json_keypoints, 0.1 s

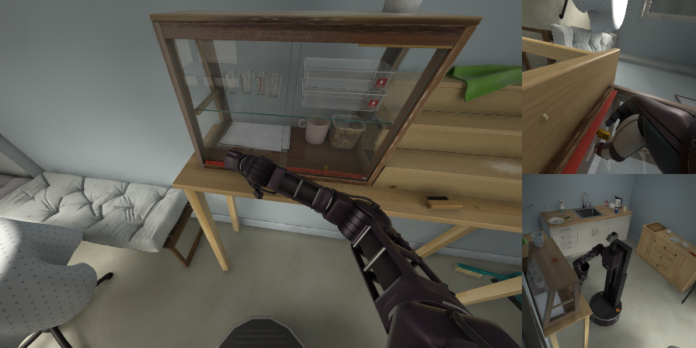R 593 72 1048, 84 -13 -53, 15 99 -1, 18, tips 12 18 105, 13 61 106, 6 37 61, -8 34 55, -18 32 49. Base. Head 0 45. Camera 133 -2 1448, 71 0 -71, 0 -100 0
{"arm": {"points": [492.0, 88.1, 1111.4, 589.7, 53.6, 1048.0, 595.3, 91.1, 1047.6], "thumb": [12.2, 18.4, 104.8], "index": [12.6, 60.6, 105.8], "middle": [5.7, 37.4, 60.9], "ring": [-8.2, 33.5, 54.7], "little": [-18.0, 32.2, 49.0]}, "base": [0.0, 0.0, 0.000], "head": [-0.001, 0.784]}

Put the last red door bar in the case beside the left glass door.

{"arm": {"points": [476.1, 89.3, 1120.9, 573.9, 55.3, 1057.4, 579.4, 92.8, 1057.1], "thumb": [12.3, 18.5, 104.8], "index": [12.6, 60.5, 105.8], "middle": [4.7, 37.4, 61.8], "ring": [-8.2, 33.5, 55.6], "little": [-17.8, 32.2, 49.3]}, "base": [-0.1, 0.1, 0.000]}
